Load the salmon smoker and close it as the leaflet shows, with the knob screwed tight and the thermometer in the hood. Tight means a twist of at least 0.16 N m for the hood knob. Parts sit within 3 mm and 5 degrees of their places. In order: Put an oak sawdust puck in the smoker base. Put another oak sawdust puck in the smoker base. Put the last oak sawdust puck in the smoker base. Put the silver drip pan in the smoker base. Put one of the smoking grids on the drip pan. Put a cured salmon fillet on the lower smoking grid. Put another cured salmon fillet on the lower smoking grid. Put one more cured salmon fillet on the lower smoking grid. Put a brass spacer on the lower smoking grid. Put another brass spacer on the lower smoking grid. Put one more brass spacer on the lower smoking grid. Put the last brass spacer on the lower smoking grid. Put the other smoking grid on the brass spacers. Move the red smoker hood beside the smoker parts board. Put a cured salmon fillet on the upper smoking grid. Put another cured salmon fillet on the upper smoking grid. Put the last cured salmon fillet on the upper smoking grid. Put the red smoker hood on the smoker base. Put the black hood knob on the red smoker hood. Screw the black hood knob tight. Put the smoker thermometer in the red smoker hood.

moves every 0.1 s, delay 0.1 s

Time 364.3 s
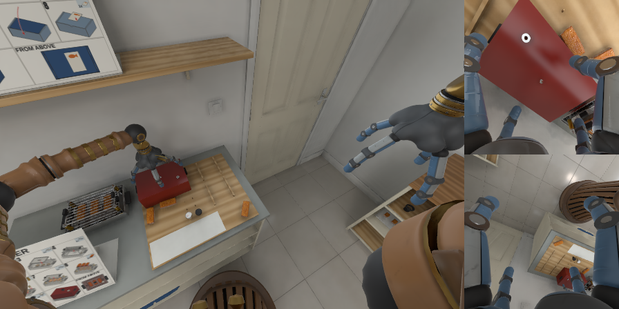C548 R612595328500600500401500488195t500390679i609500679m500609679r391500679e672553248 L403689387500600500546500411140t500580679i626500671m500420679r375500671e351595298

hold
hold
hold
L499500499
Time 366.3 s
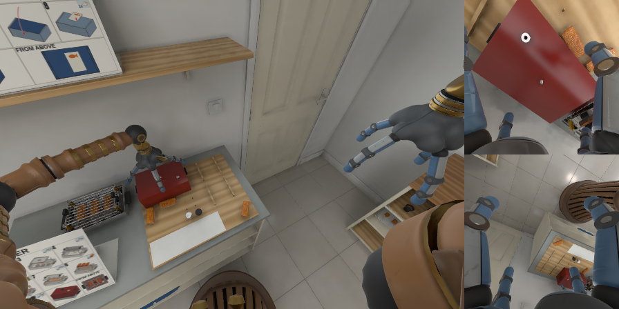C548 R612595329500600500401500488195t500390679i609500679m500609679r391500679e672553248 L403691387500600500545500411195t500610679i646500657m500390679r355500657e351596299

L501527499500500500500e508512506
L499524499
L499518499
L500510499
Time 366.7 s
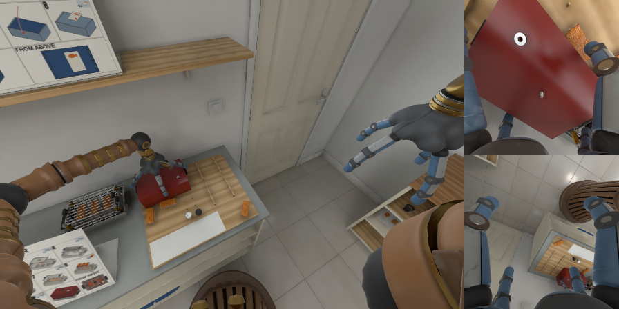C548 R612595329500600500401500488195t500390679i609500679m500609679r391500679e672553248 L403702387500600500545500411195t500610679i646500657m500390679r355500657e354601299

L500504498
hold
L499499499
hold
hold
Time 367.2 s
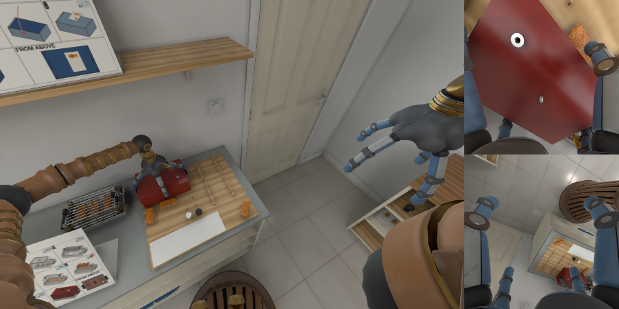C548 R612595329500600500401500488195t500390679i609500679m500609679r391500679e672553248 L403704387500600500545500411195t500610679i646500657m500390679r355500657e355603299

Lt500497500m500503500
Lt500495500m500505500
Lt500495500m500505500
Lt500496500m500505500
Lt500497500m500505500
Lt500497500m500505500
Lt500497500m500505500
Lt500497500m500504500
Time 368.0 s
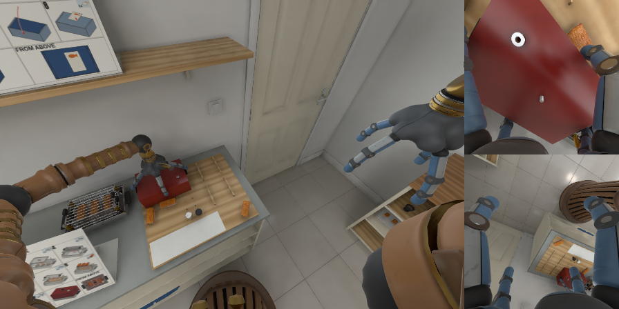C548 R612595329500600500401500488195t500390679i609500679m500609679r391500679e672553248 L403704387500600500545500411181t500602679i646500657m500401679r355500657e355603299

Lt500497500m500499500
Lt500500499m500501500
Lt500490502i497500503m500518503r502500503
Lt500477503i495500505m500538502r505500504
Lt500467503i492500506m500551499r508500506
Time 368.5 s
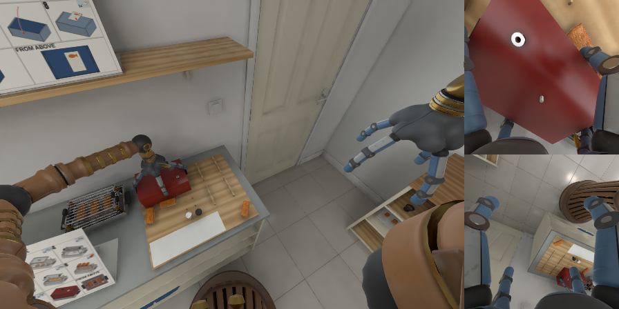C548 R612595329500600500401500488195t500390679i609500679m500609679r391500679e672553248 L403704387500600500545500411176t500599679i645500658m500403679r355500658e355603299

Li492500506r508500506
L500498499t500466501i492500506m500551498r508500506
L501488499i492500506
L504477500r508500506
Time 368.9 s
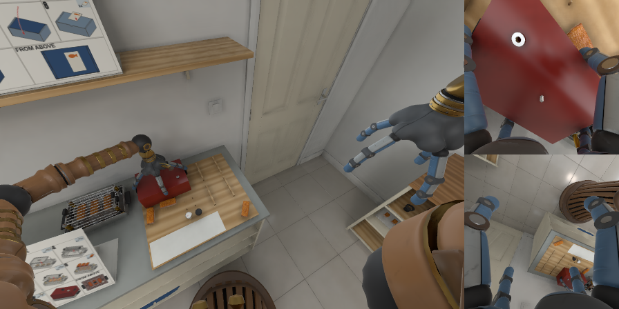C548 R612595329500600500401500488195t500390679i609500679m500609679r391500679e672553248 L403703387500600500545500411174t500597680i642500661m500404679r359500661e355603299

L517472506e504485513
L533474510
L544484514
L548494516e529503533
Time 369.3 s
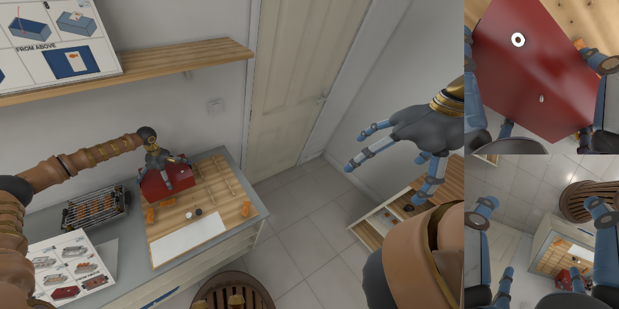C548 R612595328500600500401500488195t500390679i609500679m500609679r391500679e673553248 L414694391500600500545500411174t500597679i642500661m500404679r359500661e357598304

L550499516e532504533
L549500516e533503531
L548499515e535504530
L548499514e537504529
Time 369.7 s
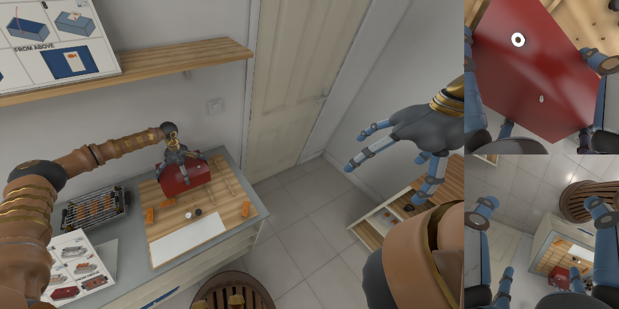C549 R612595328500600500401500488195t500390679i609500679m500609679r391500679e672553247 L438695399500600499546499411174t500597679i642500661m500404679r359500661e373600320

L548499514e539503528
L548499515e541503526
L546499515e541502524
L541502513e539502521
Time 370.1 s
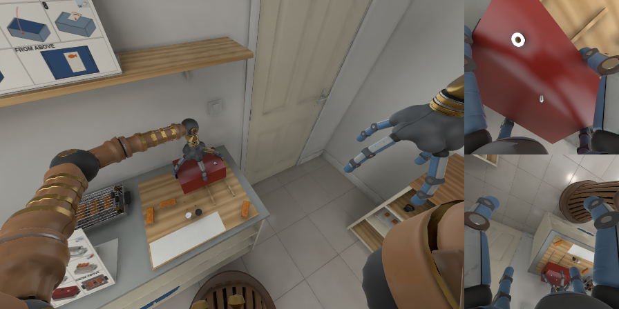C548 R612595328500600500401500488195t500390679i609500679m500609679r391500679e672553247 L457696405500600499546499411174t500597679i642500661m500404679r359500661e386602329

L525508508
L509512502
L499508499
hold
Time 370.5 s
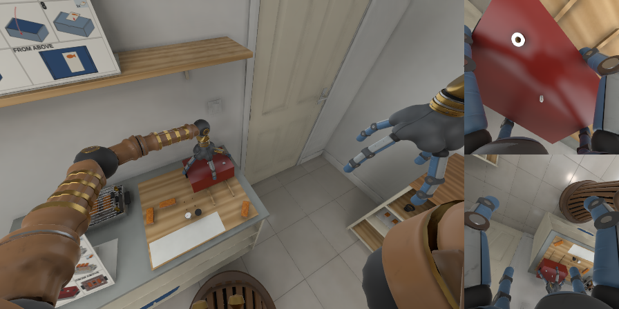C549 R611595328500600500401500488195t500390679i609500679m500609679r391500679e671553247 L467701408500600499545500411174t500597679i642500661m500404679r359500661e397604334

L498498499
hold
L500500499t500475502i495500504m500539501r505500504
Lt500492501i498500502m500513502r502500502
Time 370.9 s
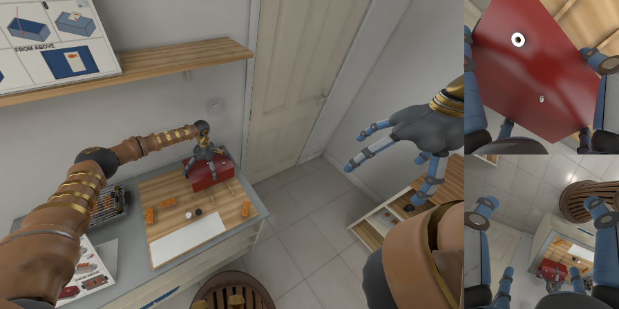C548 R612595328500600500401500488195t500390679i609500679m500609679r391500679e672553247 L467701409500600500545500411174t500597679i642500661m500404679r359500661e398604334

L499500499t500501500i500500501m500499500r501500500
Lt500501500i499500500r501500501
Lt500501500i500500499m500498500r501500501
Lt500501500i501500499m500498500
Lt500505500i500500501m501495500r501500501
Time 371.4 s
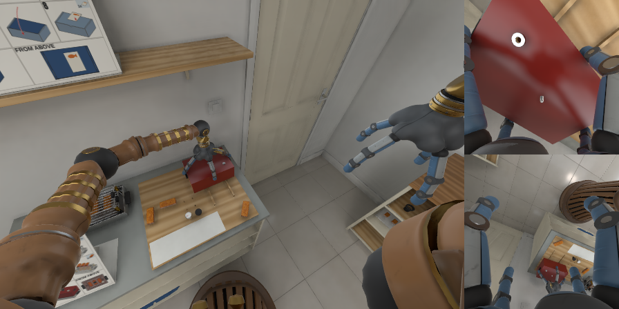C548 R612595328500600500401500488195t500390679i609500679m500609679r391500679e672553248 L467701409500600500545500411180t500600679i643500660m500401679r357500660e398604334

Lt500509500i501500500m500490500r499500500
Lt500508500i501500499r499500499
Li499500500m500495500r498500499
Li497501502r498500499
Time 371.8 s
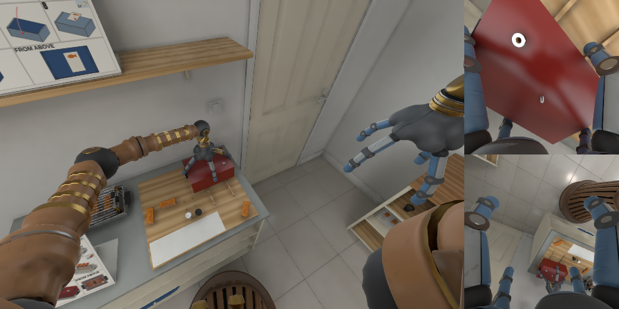C548 R612595328500600500401500488195t500390679i609500679m500609679r391500679e672553248 L467701409500600500545500411195t500609679i644500659m500391679r355500659e398604334

Li497501502
L498499498i504501496
L498492498i505501495
L498484498i506501494r502500501
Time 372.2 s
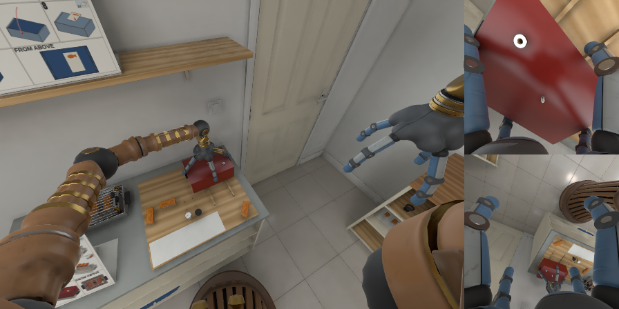C548 R612595328500600500401500488195t500390679i609500679m500609679r391500679e672553248 L467700409501600500546500411195t500610679i642500661m500390679r354500658e397604334

L499476499i504500496r499500499
L499473498i503500497e499486505
L499477498r497500497e500486505
L500483499i503499498r497500497
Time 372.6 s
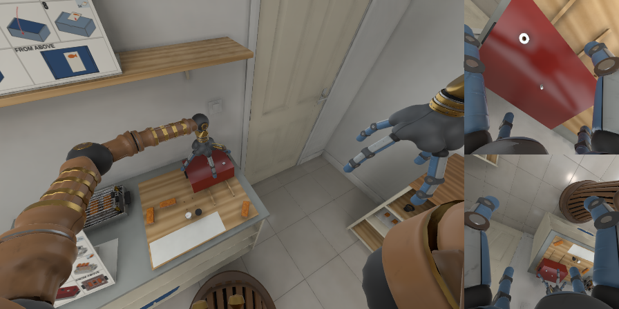C548 R612595328500600500401500488195t500390679i609500679m500609679r391500679e672553248 L467690409500600500545500411195t500610679i641501662m500390679r356500660e395600335

L500492499i503499498r497500497
L499497499i505500496
Li503500497
Li503500497r496500496
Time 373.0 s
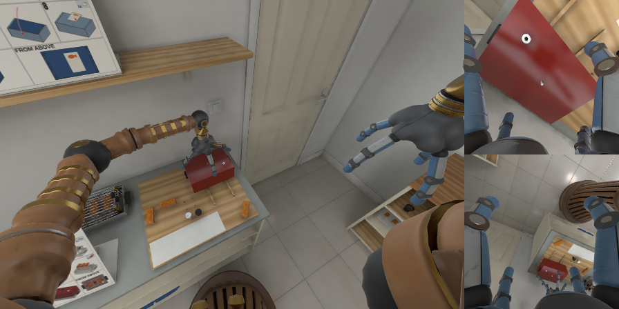C548 R612595328500600500401500488195t500390679i609500679m500609679r391500679e672553248 L467687409500600500545500411195t500610679i644500660m500390679r357500660e394598335

hold
hold
Lr497500497
L499499498
Lr497500497
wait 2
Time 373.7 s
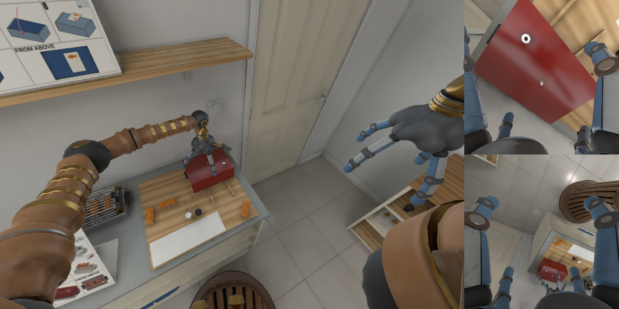C548 R612595328500600500401500488195t500390679i609500679m500609679r391500679e672553247 L467687409500600500545500411195t500610679i646500657m500390679r358500661e394598335

Li498500502r498500498
Li490500508r506500504
Li477500516r518500512
Li469500518r525500514
Li473500514
Lr512500504
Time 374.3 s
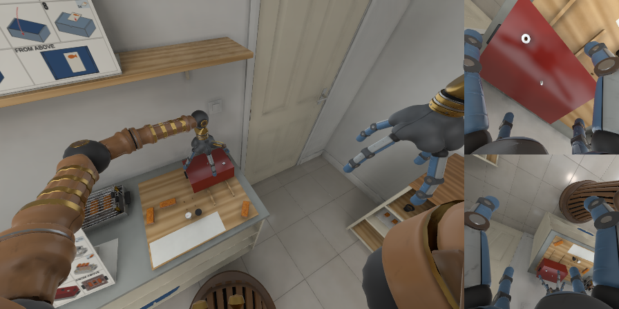C548 R612595328500600500401500488195t500390679i609500679m500609679r391500679e672553247 L467687409500600500545500411195t500610679i621500674m500390679r380500677e394598335

Lr507500501
Lr504500501
hold
Lt500519489i494500501m500487493r505500500
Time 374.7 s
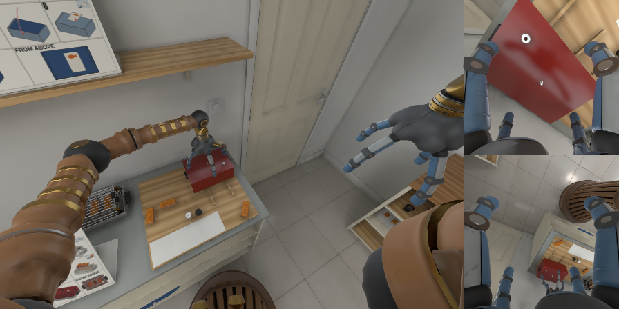C548 R612595328500600500401500488195t500390679i609500679m500609679r391500679e672553247 L467687409500600500545500411195t500610679i610500679m500390679r390500679e394598335

Lt500521488i483500505m500485493r517500505
Lt500522486i483500505m500485493r517500505
Lt500517487i483500504m500486492r517500504
Li484500503m500489493r517500503
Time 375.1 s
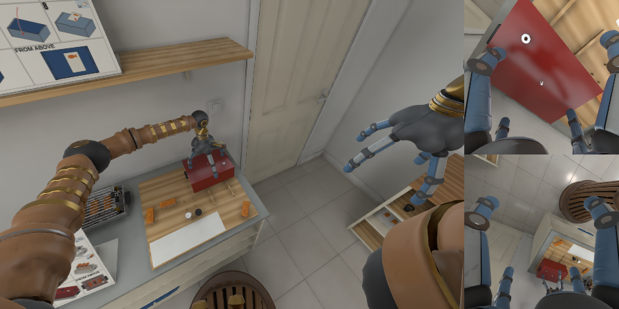C548 R612595328500600500401500488195t500390679i609500679m500609679r391500679e672553247 L467687409500600500545500411195t500632666i595500683m500375672r405500683e394598335

Li487500502m500490493r513500502
Li490500501m500491493r511500501
Li493500500m500493494r507500500
Li495500499m500495496r505500499
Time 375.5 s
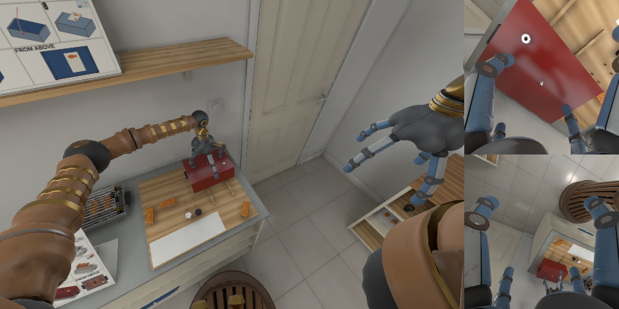C548 R612595328500600500401500488195t500390679i609500679m500609679r391500679e672553247 L467687409500600500545500411195t500641658i580500685m500363663r420500685e394598335

Li496500499r505500499
Li496500499r505500499
Li495500499r505500499
Li495500499r505500499
L500493498500499500500i495500499r505500499
L502483495i495500498r505500498
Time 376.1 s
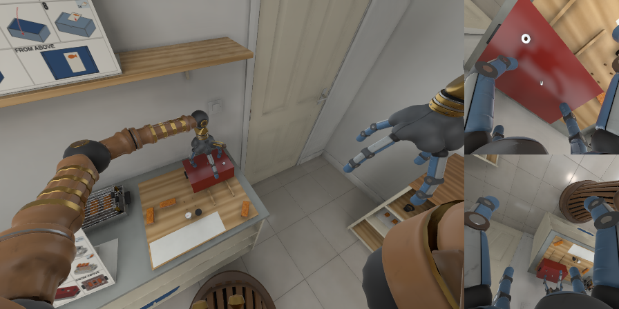C548 R612595328500600500401500488195t500390679i609500679m500609679r391500679e672553247 L467687409500600500545500411195t500641658i572500684m500360661r429500683e394598335

L510485487500495500500i495500498r505500498
L522498474500488500500i495500498r504500498e503502501
L531509464500485500500i495500498r505500498
L534511462500484500500i495500498r505500498
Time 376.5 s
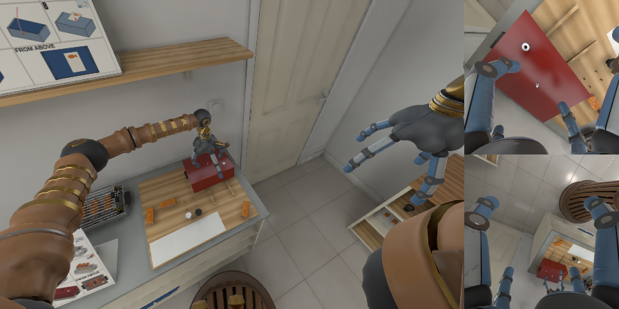C548 R612595328500600500401500488195t500390679i609500679m500609679r391500679e672553247 L474684401500600500557500418195t500641658i565500681m500360661r436500681e394598335

L534512462499484500500i495500498
L534513461499484500500i497500499e515516501
L533513461500483500500e515515501
L533512462500484500500e516519499
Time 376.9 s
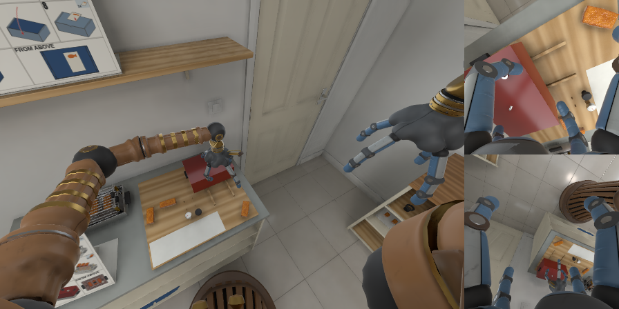C548 R612595328500600500401500488195t500390679i609500679m500609679r391500679e672553248 L490689384500600500576501435195t500641658i560500679m500360661r440500679e399605335

L533512462500484499500e520519500
L534512462500484499500e520519499
L534512461499484499500e523521499
L533512462499484500500e524521498
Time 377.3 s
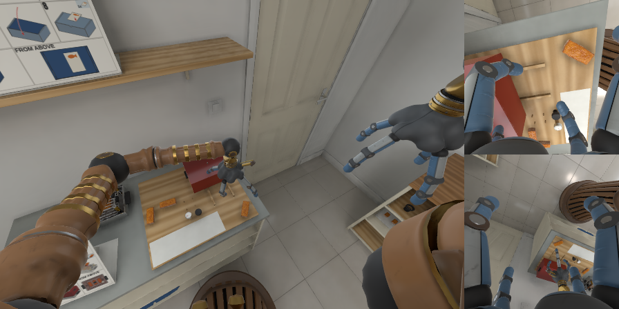C548 R611595328500600500401500488195t500390679i609500679m500609679r391500679e672553248 L503695370500600500589500454195t500641658i560500679m500360661r440500679e405612334

L532515463500485500500e525521497
L529519467500486500500e524522495
L520521475500490500500e519520494
L509521487500495499500e511514494
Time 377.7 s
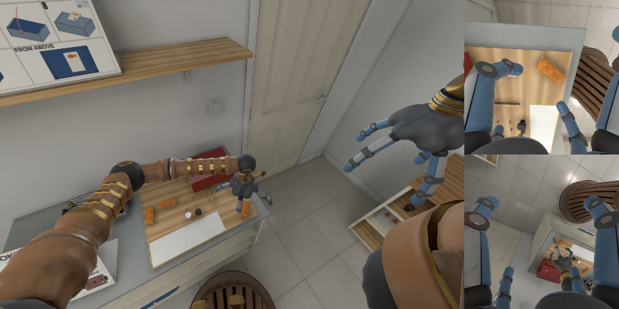C548 R611595328500600500401500488195t500390679i609500679m500609679r391500679e671552248 L517702354500600500597500476195t500641658i560500679m500360661r440500679e416621333

L503516494500498499500
hold
L499501499
hold
